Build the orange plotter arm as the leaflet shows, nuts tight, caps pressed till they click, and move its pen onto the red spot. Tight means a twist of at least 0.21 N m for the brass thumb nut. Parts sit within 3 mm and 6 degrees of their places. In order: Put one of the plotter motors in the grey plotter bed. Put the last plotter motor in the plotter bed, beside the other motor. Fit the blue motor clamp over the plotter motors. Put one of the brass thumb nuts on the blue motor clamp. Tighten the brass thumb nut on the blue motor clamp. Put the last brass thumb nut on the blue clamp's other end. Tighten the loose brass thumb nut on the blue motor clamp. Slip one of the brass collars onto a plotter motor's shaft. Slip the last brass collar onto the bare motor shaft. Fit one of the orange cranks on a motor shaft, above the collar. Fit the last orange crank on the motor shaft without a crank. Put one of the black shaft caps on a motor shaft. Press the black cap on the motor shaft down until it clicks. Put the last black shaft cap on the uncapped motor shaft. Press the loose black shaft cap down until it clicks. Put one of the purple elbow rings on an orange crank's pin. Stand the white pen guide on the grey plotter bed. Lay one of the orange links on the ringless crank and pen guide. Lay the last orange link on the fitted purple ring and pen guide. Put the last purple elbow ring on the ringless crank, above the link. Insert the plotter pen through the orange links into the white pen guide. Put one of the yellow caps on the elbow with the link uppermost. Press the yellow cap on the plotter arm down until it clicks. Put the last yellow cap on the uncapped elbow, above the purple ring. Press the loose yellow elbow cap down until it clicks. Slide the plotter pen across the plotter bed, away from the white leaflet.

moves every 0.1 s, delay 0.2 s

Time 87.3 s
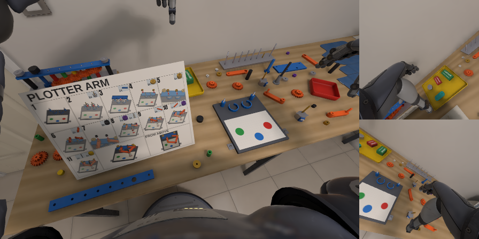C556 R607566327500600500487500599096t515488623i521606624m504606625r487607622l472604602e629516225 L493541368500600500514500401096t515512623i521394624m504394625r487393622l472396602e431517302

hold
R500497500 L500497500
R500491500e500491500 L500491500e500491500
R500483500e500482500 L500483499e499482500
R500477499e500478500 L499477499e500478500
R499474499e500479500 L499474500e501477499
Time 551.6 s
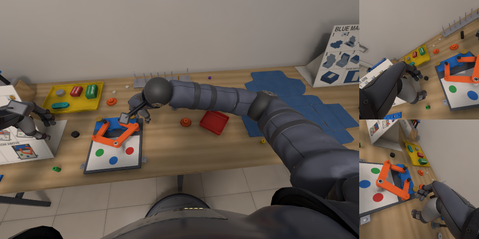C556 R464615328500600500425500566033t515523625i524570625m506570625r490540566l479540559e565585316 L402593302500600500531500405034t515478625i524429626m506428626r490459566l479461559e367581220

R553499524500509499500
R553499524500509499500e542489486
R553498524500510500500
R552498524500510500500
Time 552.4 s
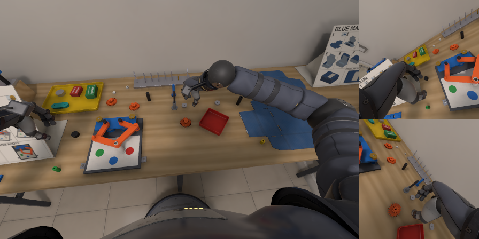C556 R514614351500600500450500587032t515523625i524570625m506570625r490540566l479540559e602579303 L401593302500600500531500405034t515478625i524429626m506428626r490459566l479461559e367581220

R553499524500510500500e523486482
R552499524500510500500e520486484
R552498524500510500500e517488485
R553498524500510500500
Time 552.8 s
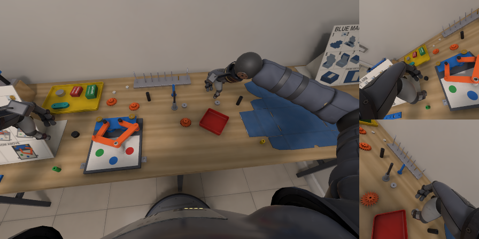C556 R538613362500600500464500593032t515523625i524570625m506570625r490540566l479540559e614574294 L401593302500600500531500405034t515478625i524429626m506428626r490459566l479461559e367581219

R553498525500510500500
R553499524500510500500
R553499524500510499500
R552499524501510499500
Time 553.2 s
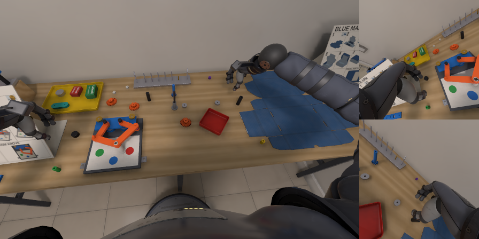C556 R562612373499600499478500598032t515523625i524570625m506570625r490540566l479540559e620569288 L401593302500600500531500405034t515478625i524429626m506428626r490459566l479461559e367581220

R552499524501510500500
R553498524500510500500
R553498524500509499500
R551499524501509499500e495496509
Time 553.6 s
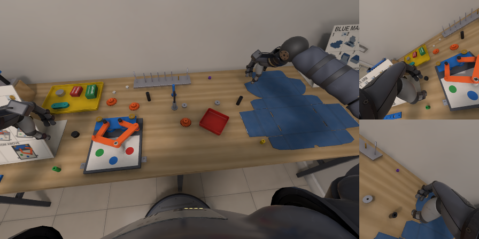C556 R586612383499600500494500600032t515523625i524570625m506570625r490540566l479540559e622568286 L401593302500600500531500405034t515478625i524429626m506428626r490459566l479461559e367581220

R543501520501508500500
R532502515501507499500
R518504509500504499500
R508504504
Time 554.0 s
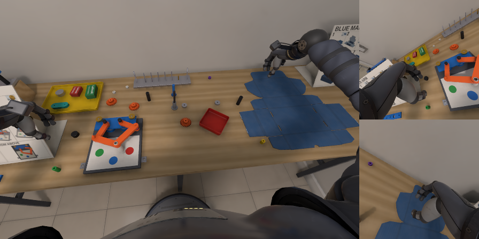C556 R608612393499600500507501600032t515523625i524570625m506570625r490540566l479540559e620567290 L401593302500600500531500405034t515478625i524429626m506428626r490459566l479461559e367581220

hold
hold
hold
B500500501
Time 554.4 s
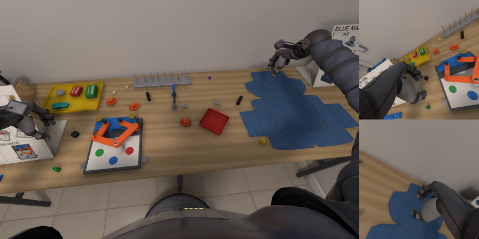C556 R613613396500600499511501599032t515523625i524570625m506570625r490540566l479540559e618567292 L401593302500600500531500405034t515478625i524429626m506428626r490459566l479461559e367581220

B500500509
B500500524
R498500501 L499500499 B500500541
R497499501 B500500554
R497499501 L498501499500500500500 B500500562
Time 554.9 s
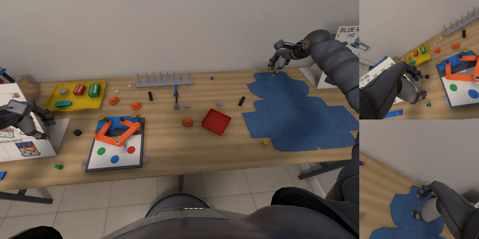C556 R613613396500600500511500599032t515523625i524570625m506570625r490540566l479540559e618567292 L401593302500600500531500405034t515478625i524429626m506428626r490459566l479461559e367581220

R498499500 B500500565
B500500563
B500500555
B500500543
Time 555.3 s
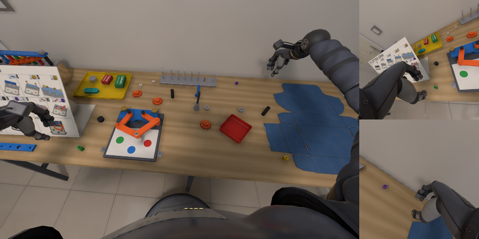C556 R612613396500600499511501599032t515523625i524570625m506570625r490540566l479540559e618567292 L401593302500600500531500405034t515478625i524429626m506428626r490459566l479461559e368581219

B500500528
R502500499 L501499501
R503501499 L502499501
R503501499
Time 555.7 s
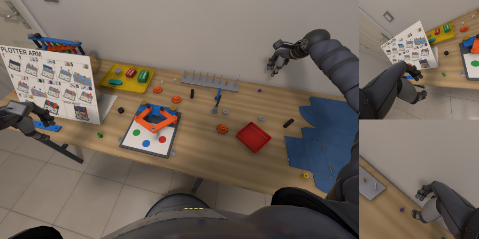C556 R612613396500600499511501599032t515523625i524570625m506570625r490540566l479540559e618567292 L401593302500600500531500405034t515478625i524429626m506428626r490459566l479461559e368581219

hold
hold
hold
R500503500500503500500
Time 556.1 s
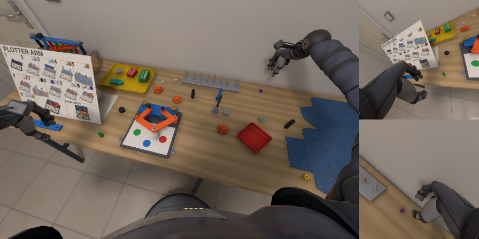C556 R613613396500600500511500599032t515523625i524570625m506570625r490540566l479540559e618567292 L401593302500600500531500405034t515478625i524429626m506428626r490459566l479461559e367581220

R501508500500507500500
R501521499500515500500
R501532498500522500500
R501536499500522499500
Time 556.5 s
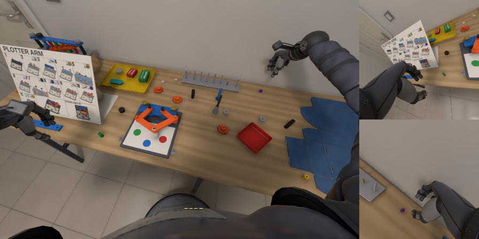C556 R613615396500600500516500599032t515523625i524570625m506570625r490540566l479540559e618568292 L401593302500600500531500405034t515478625i524429626m506428626r490459566l479461559e367581220

R501534500501518499500
R501523499501511500500
R501511499500504500500
R500503500500501500500
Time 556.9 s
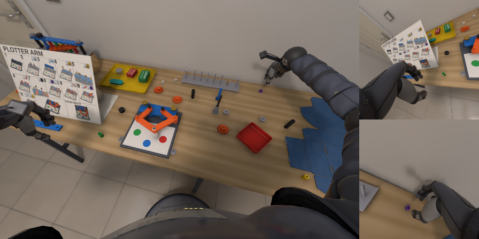C556 R614630395500600500545500589032t515523625i524570625m506570625r490540566l479540559e615573293 L401593302500600500531500405034t515478625i524429626m506428626r490459566l479461559e367581220

R499501500
hold
hold
hold
